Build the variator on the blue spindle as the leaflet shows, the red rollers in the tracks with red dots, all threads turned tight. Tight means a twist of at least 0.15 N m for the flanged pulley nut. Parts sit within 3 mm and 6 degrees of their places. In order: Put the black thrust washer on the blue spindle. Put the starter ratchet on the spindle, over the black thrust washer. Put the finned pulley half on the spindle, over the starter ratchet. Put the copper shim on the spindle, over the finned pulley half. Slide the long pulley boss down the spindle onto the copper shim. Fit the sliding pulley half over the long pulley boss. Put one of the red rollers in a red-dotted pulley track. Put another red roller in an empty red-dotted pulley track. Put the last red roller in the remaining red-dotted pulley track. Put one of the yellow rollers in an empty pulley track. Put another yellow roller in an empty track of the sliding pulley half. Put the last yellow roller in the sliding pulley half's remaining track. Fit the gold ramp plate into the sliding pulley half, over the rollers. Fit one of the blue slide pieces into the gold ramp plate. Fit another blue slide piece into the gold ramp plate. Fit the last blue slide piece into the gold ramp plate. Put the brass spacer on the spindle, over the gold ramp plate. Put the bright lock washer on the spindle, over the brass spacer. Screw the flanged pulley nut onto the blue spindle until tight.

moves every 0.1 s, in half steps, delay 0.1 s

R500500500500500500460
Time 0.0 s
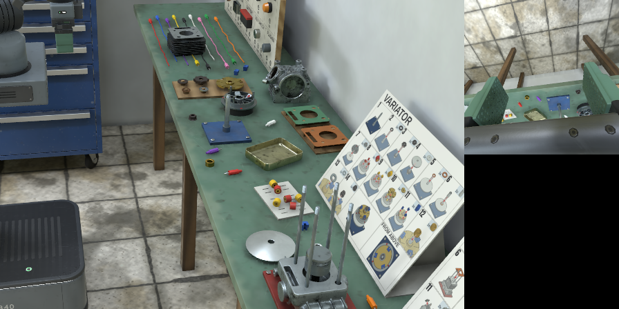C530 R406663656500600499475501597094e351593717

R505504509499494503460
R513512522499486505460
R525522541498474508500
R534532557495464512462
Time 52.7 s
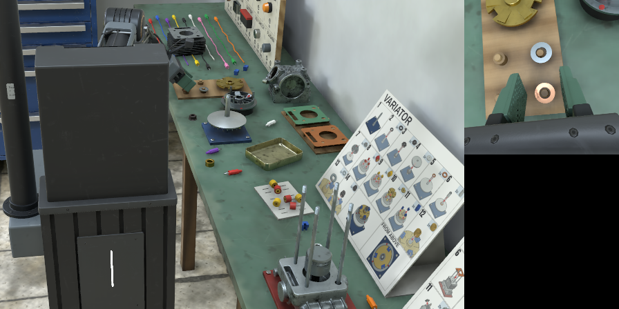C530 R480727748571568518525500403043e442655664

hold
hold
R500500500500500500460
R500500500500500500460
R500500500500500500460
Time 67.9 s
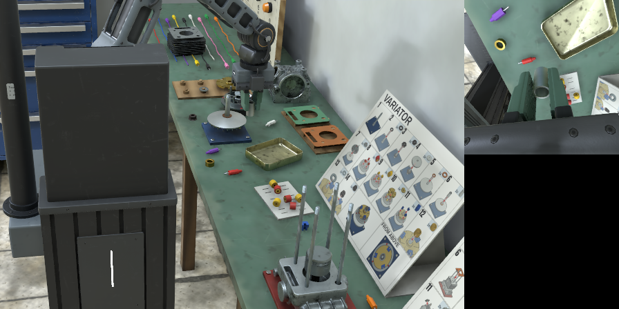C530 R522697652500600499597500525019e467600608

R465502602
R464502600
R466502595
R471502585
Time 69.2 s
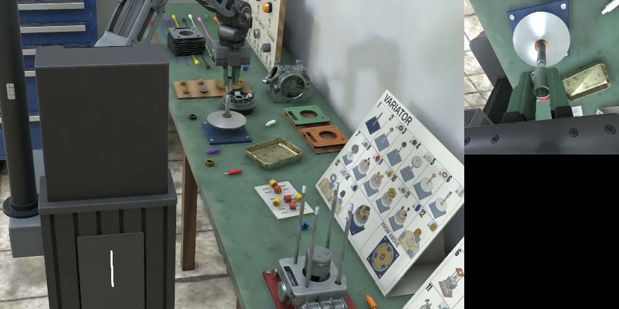C530 R509697687500600500597500525019e467608626

R498516501
R500514500502500499500
R500514500
R500514500
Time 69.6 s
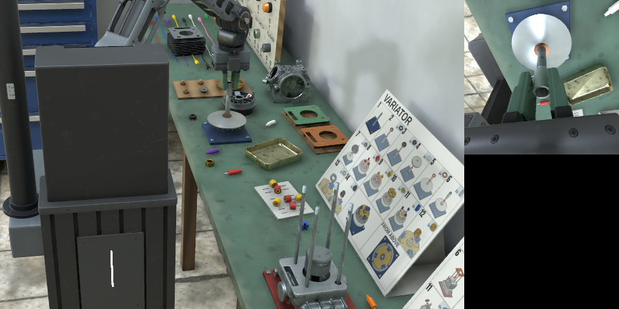C530 R509701687500600501597500525019e467609627

R500514500
R500516500
R500522500
R500530500
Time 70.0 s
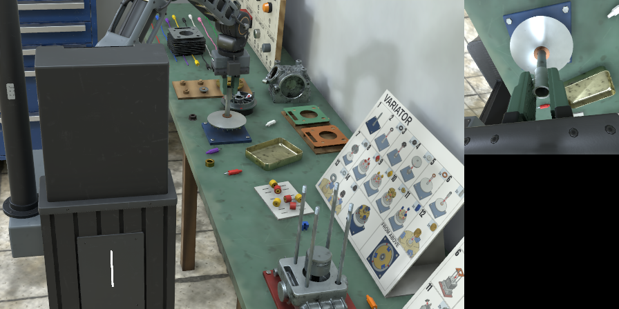C530 R509704687500600501597500525019e468610628

R500538500
R500544500
R500542500
R500534500
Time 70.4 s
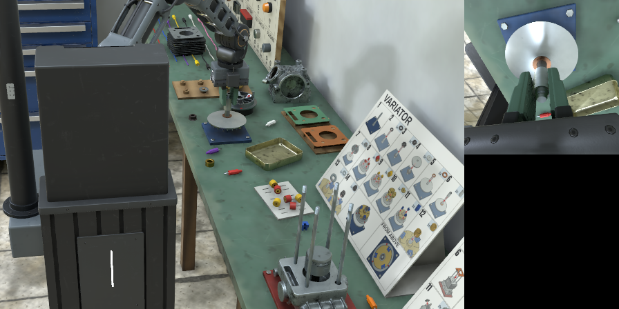C530 R509713687500600501597500525019e470613631

R499518498
hold
hold
R500500500500500500510
hold
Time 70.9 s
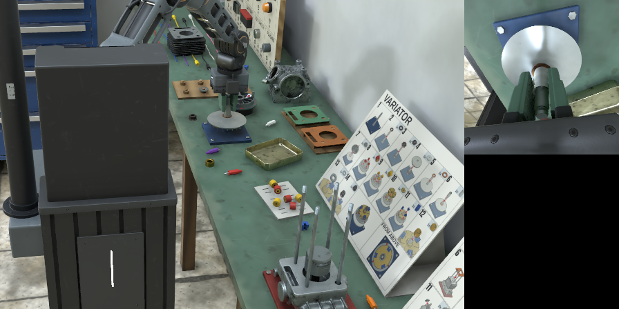C530 R509717687500600501597500525019e471615633

hold
hold
hold
hold
R500478500
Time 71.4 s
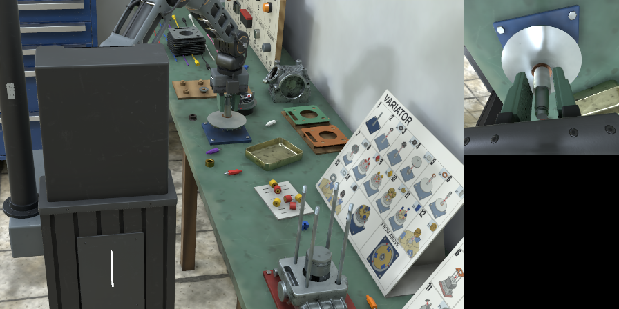C530 R509717687500600501597500525029e471615633

R500454500
R500442500
R501444502
R501462506500502500500
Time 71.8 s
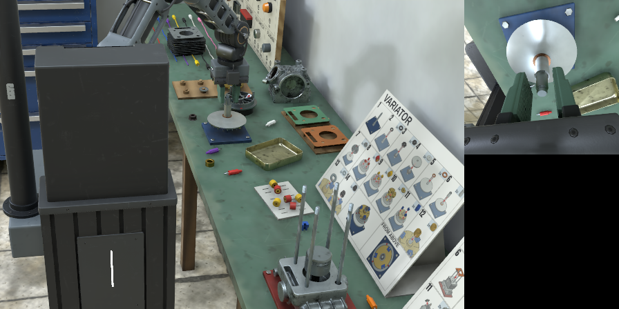C530 R509708687500600501597499525029e469612630

R499482514501504502515
R501494532501504502500
R502498546503504501500
R501502544503504501500
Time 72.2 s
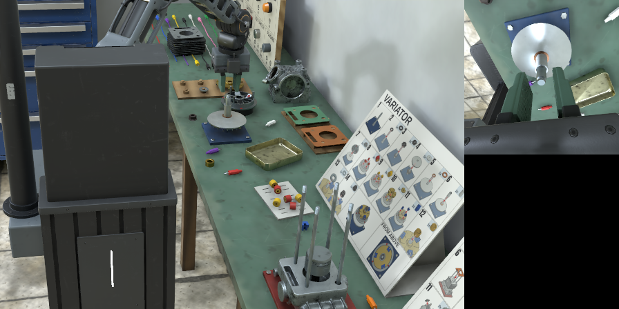C530 R509703691500600502597500523029e468611630

R501502537503504501500
R504502542503504501500
R506508552503506501500
R514520571503506501500
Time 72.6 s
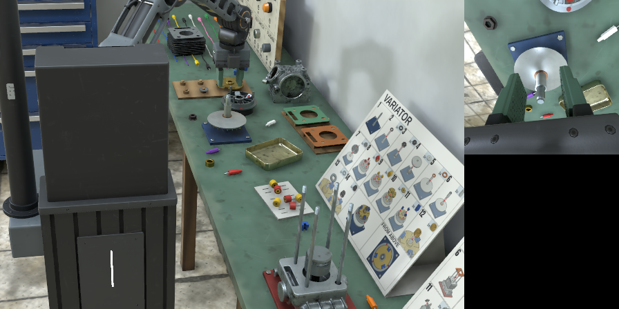C530 R510703700499600504598500520044e470616635

R525530585504506500500
R530536585
R531538575502504499500
R527532556
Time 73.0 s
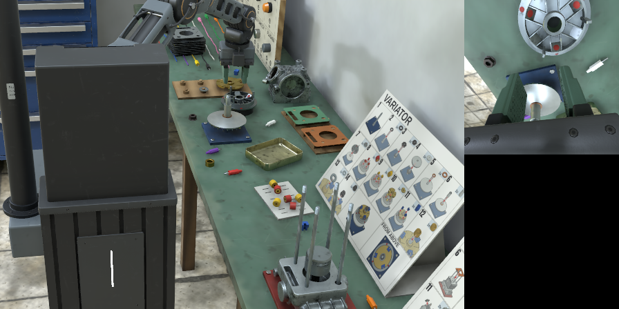C530 R514709718499600505599500516044e474632646

R518522538503502501500
R510510520
R504502507502500499500
hold
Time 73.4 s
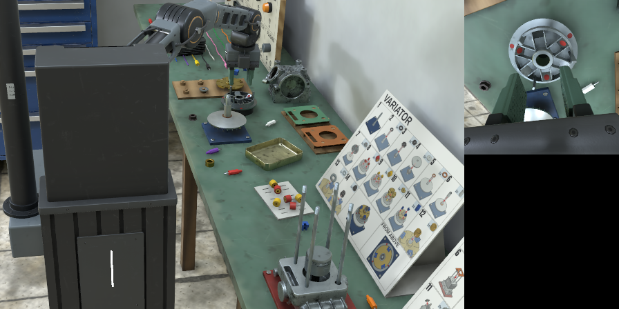C530 R518713727499600506599501514044e477647652

hold
R500518500
R499534503
R499538503
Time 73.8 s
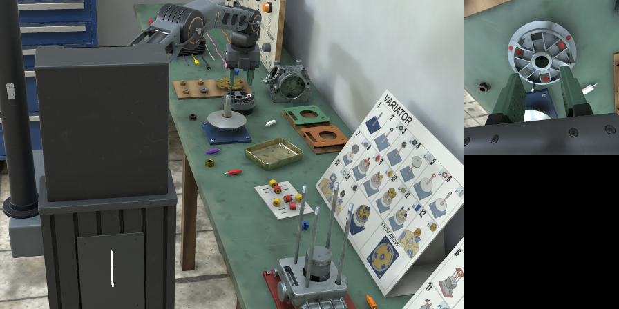C530 R518715727499600507599500514044e477648652

R501530502
R500526500
R500524500
R500524500
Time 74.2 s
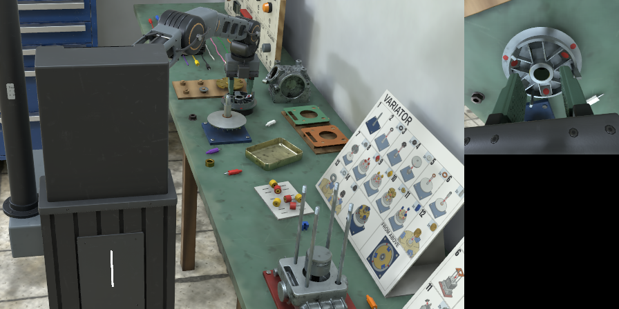C530 R518722728499600507599500514044e478652653

R500520500
R500512500
hold
hold
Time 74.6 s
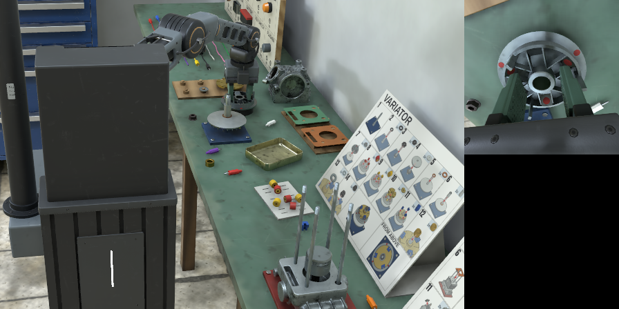C530 R518726728499600507599500514044e478654654

R500500500500500500460
R500500500500500500460
R500500500500500500460
hold
R500500500500500500460
hold
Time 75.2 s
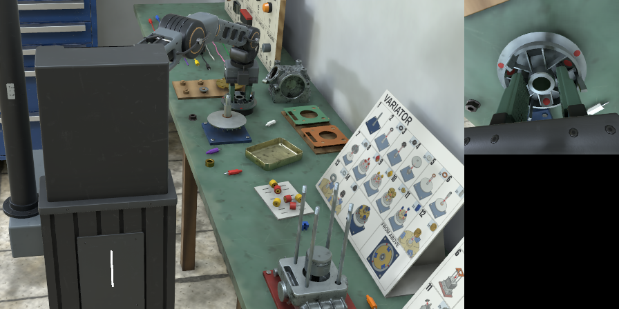C530 R518726728499600507599500514032e478654654

hold
hold
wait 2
R500480500
R500460496
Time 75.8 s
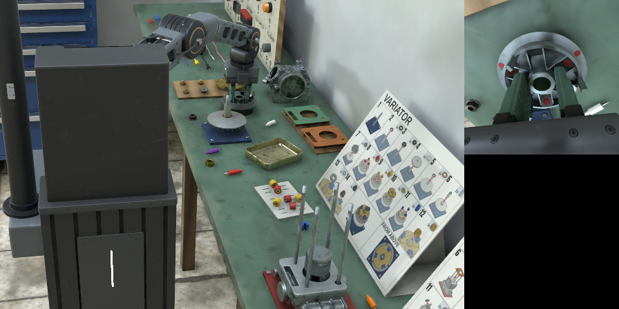C530 R518726728499600507599500514032e478654654

R497444483
R492436467
R487424452500498500500
R488416440500496500500
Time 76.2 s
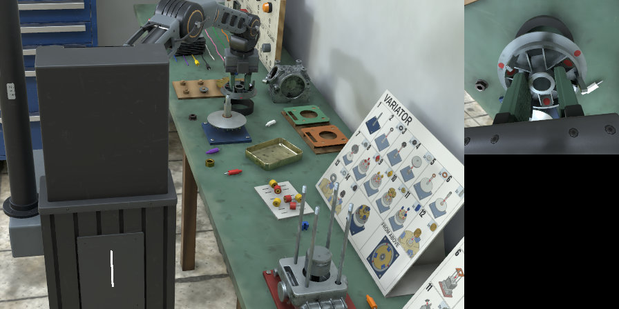C530 R517714722499600507599500514032e477643650

R491416431498496501500
R497424425498494501500
R516442418500494500500
R537464413500492500500
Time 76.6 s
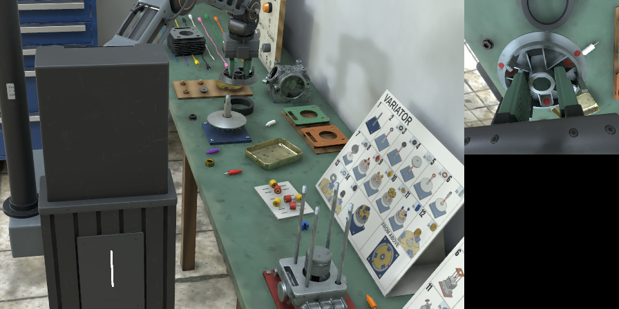C530 R516697706499600507598500518032e473622639

R551484414498492501500
R552494423498492501500
R540498441500492500500
R528498460500494500500
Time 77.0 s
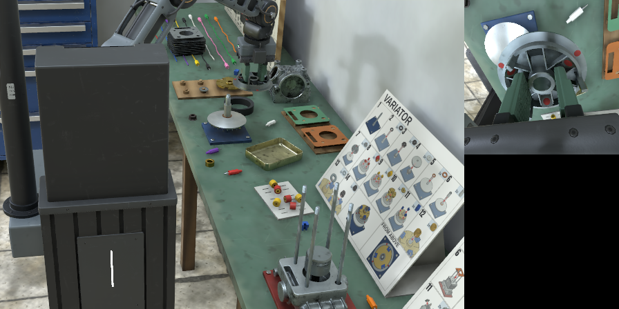C530 R526694689498600507597500524032e475614628

R514498480
R503498493
hold
hold
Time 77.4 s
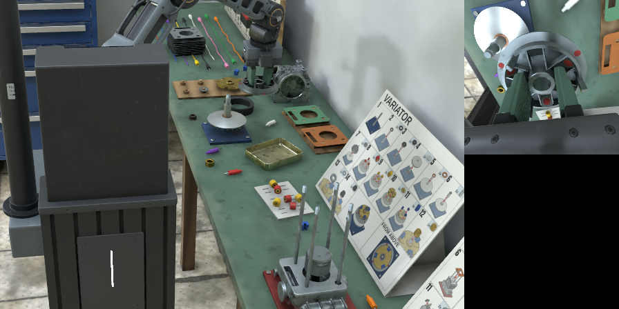C530 R529694685498600507597500526032e476613625

R480500502
R458500504
R443500506
R437502507
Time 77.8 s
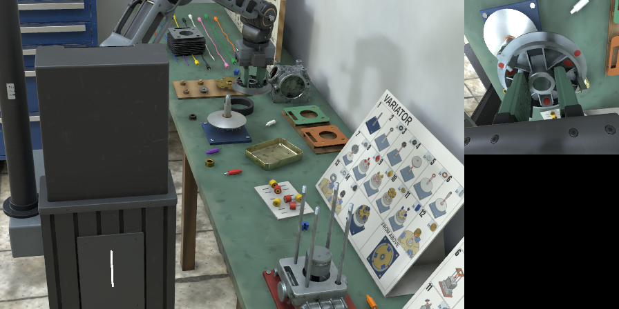C530 R523695686499600507597500526032e474611625

R437504507
R443508506498498501500
R464524503
R484538500500500500500
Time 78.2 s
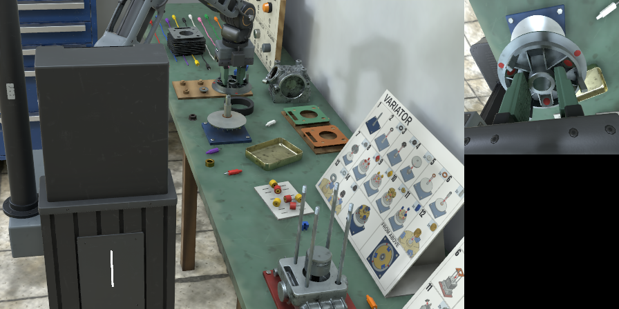C530 R510697687498600506596500527032e467607624

R496540500
R500532500
R500518500
hold
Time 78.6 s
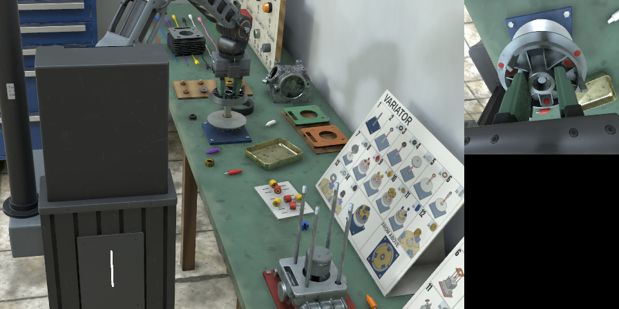C530 R509705687498600506596500526032e468609627

hold
hold
R500502500
R500508500
R500512500
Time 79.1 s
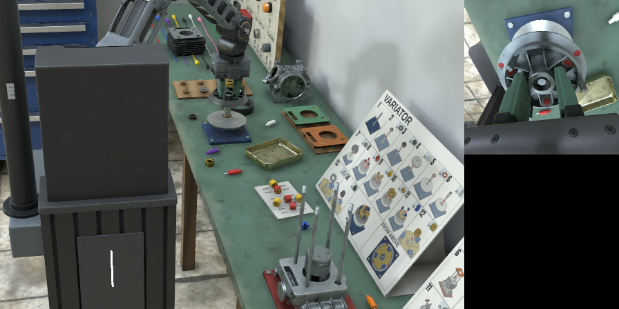C530 R509706687498600506596500526032e469610627

R500514500
R500522500
R500528500
R500530500
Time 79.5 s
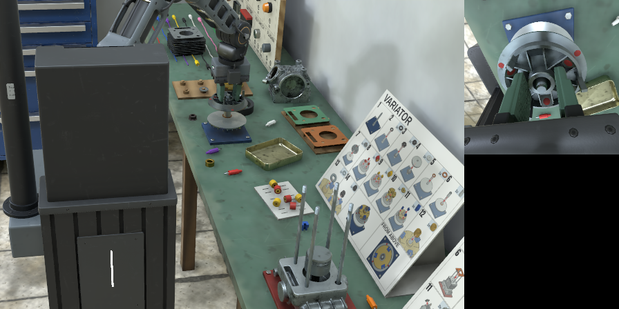C530 R509710687498600506596500526032e470611629

R499524498
R499514498
hold
hold
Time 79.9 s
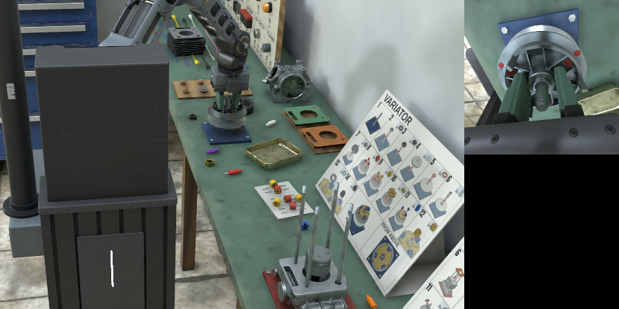C530 R509715687498600506596500526032e471613631

hold
R500498500500500500510
R500500500500500500508
hold
R500498500
hold
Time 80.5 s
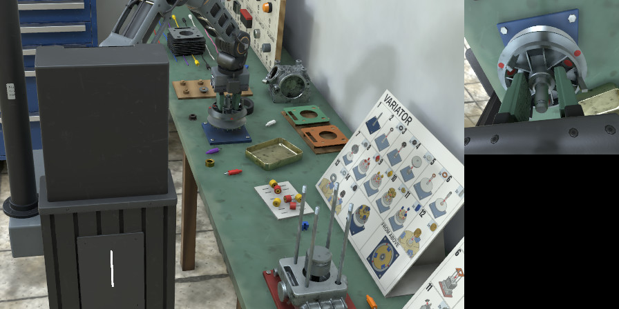C530 R509715687498600506596500526032e471614631

hold
hold
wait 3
R500480500
R500458500
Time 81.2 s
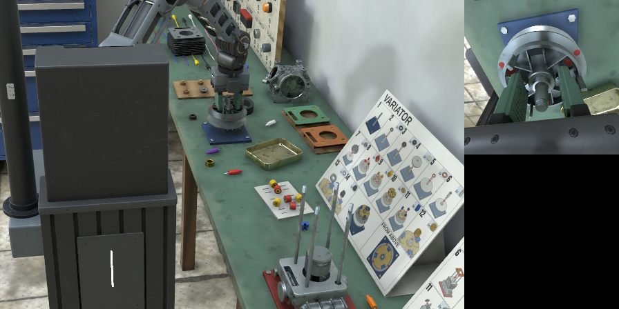C530 R509715687498600506596500526040e471613631

R500442500
R501440497500502500484
R502454496
R504472491498504501500
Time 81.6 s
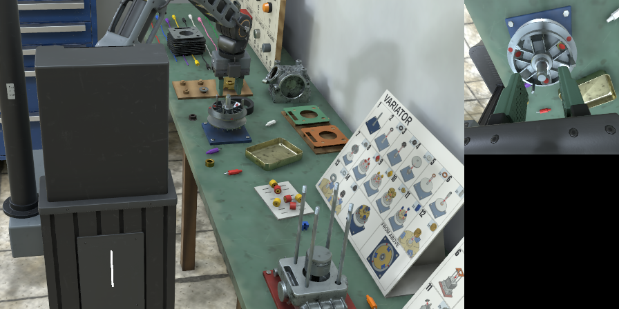C530 R509702687499600507597499526040e468609626

R510482478497506499500
R518486459497506499500
R528490437498506501500
R534494420498508501500
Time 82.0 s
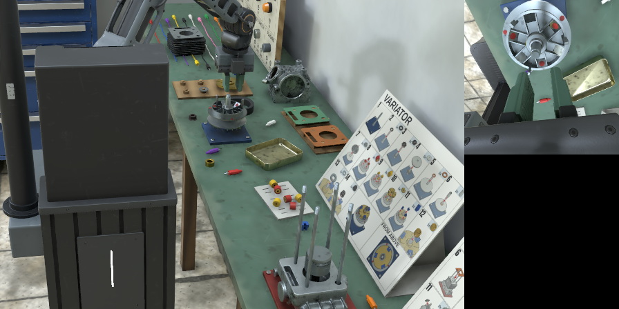C530 R512699680499600505598500522024e467606622

R536494409499508498500
R539496405499506498500
R539500402498506501500
R539500402498508501500
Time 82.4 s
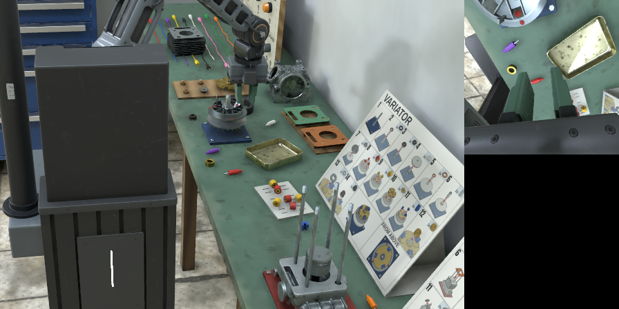C530 R521698659500600505599500516024e468602613

R540500404497508499500
R540500404497508499500
R540502404497508499500
R539508402497508499500
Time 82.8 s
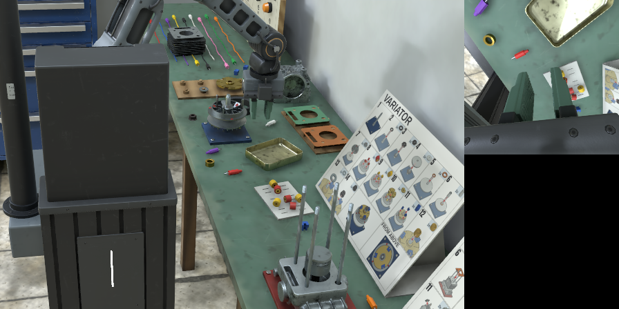C530 R530698638500600504600500510024e469600604

R539516405497506499500
R540524407497506499500
R537534410497508499500
R537544413497510499500
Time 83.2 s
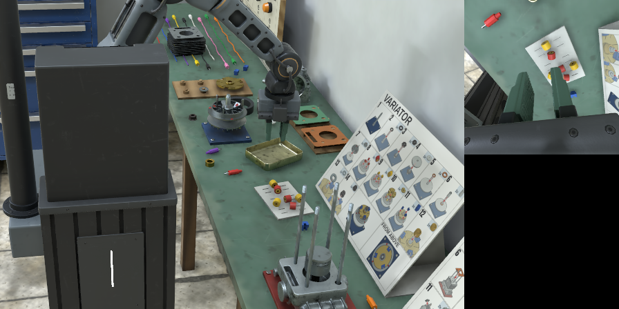C530 R539702617500600503600500504024e474601598

R534554417497508499500
R533562422497508499500
R529564432497508499500
R524560442497506499500
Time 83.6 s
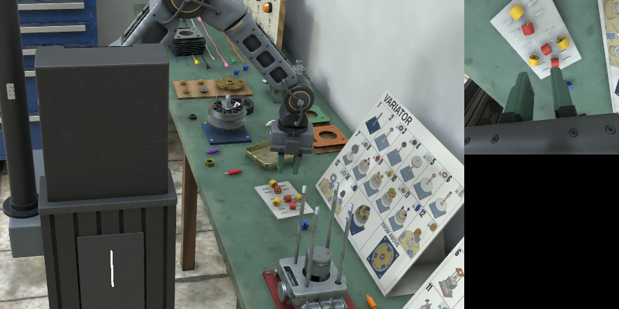C530 R546714599500600501600500498024e484606593

R518546457497504499500
R513530471
R505516485500502500500
R501506495500502500500
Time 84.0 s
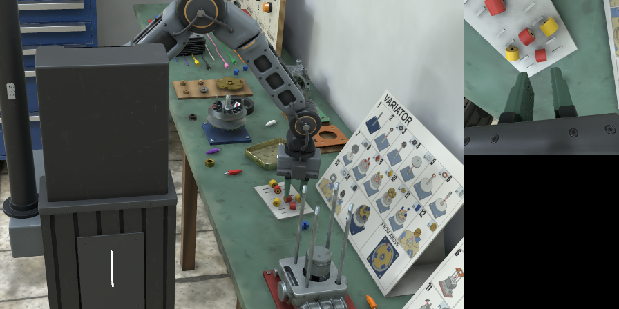C530 R550723591500600500600500495024e492612589

hold
hold
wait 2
R501514502
R501528502
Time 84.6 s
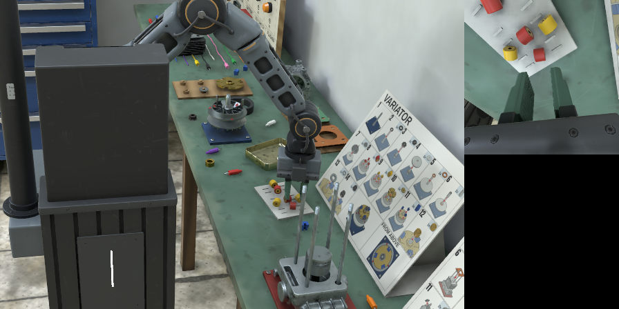C530 R550723590500600500600500494024e492613589

R501532502
R500528500
R500524500
R498520501
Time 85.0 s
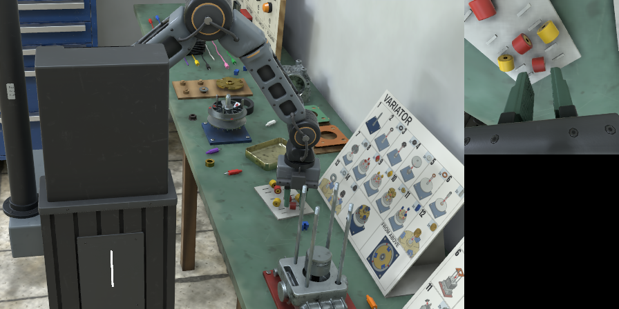C530 R550730591500600500600500494024e496616589

R498510501
hold
hold
R500500500500500500476
hold
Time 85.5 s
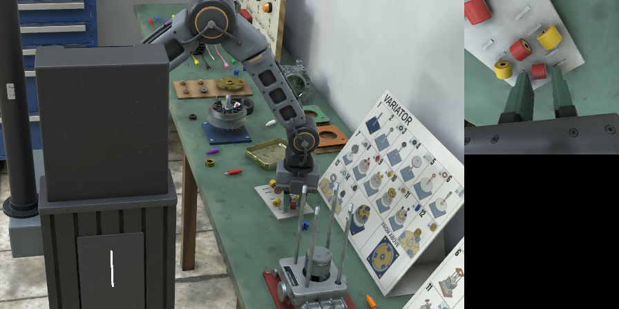C530 R550732591500600500600500494024e497618589

hold
hold
hold
hold
